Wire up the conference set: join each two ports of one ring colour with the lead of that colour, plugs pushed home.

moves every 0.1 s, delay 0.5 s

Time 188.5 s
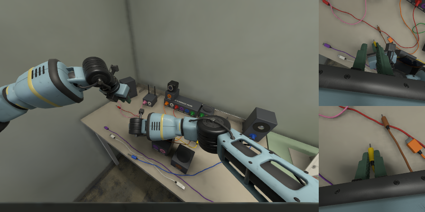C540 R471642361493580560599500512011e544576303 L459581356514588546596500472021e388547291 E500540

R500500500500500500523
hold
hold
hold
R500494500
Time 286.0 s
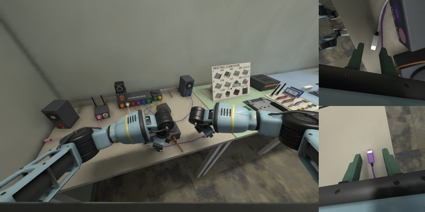C540 R575634349555582517530500405044e605563299 L500635325490600503529500596033e433587299 E500540

L500515502
L500513501
L500507500
hold
hold
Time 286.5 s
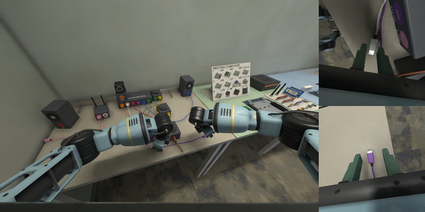C540 R575634349555582517530500405044e605563299 L500642327490600502529501596022e433590298 E500540

L500500499500500500477
hold
hold
hold
hold
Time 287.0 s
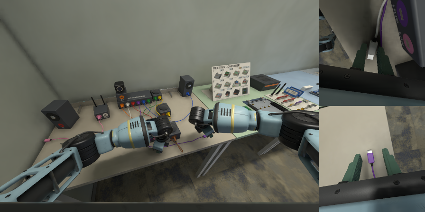C540 R575634349555582517530500405044e605563299 L500646327490600503529500596021e434591297 E500540

hold
L496493501500504500500
L492486501500508500500
L489485500500511500500
L488488498500514500500
L485493497500516500500
L483497496500518500500
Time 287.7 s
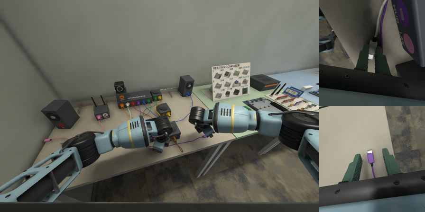C540 R575634349555582517530500405044e605563299 L498644327491600503533500594014e433590297 E500540

L482498496500518500500
L482498496501518500500
L482499495500519500500
L483499495500519500500
L483498496500519500500
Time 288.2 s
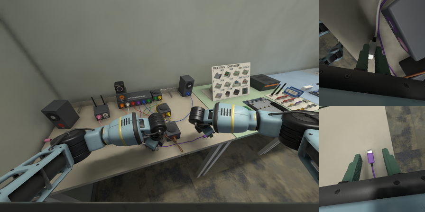C540 R575634349555582517530500405044e605563299 L492639326492600505556500583014e424587298 E500540

L482499495500519500500
L482499495500518500500
L482499495500518500500
L482498496500519500500
L482499496500519500500
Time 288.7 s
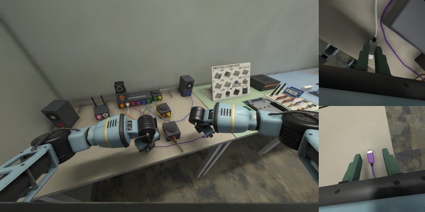C540 R575634349555582517530500405044e605563299 L482638323494599508581500558014e412584296 E500540

L483499497500518500500
L483500498500518500500
L483500499500519500500
L483500500500519500500
L484500502500519500500
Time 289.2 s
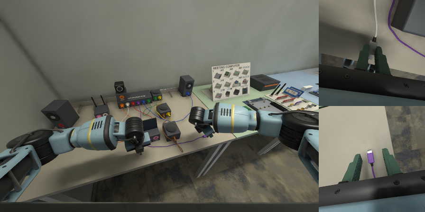C540 R575634349555582517530500405044e605563299 L473638320497600510596500527014e401580292 E500540

L484501503500519500500
L484501504501518500500
L484502505501518500500e487490493
L484502505500519500500
L484501505500519500500
